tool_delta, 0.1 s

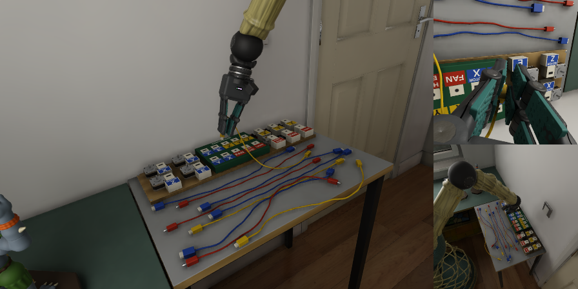R -7 303 686, -34 92 -22, -91 -37 -17, 10. Base. Camera 1174, -5 46 89, 99 11 0

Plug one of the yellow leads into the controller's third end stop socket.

R475465486508489485490 B500500500
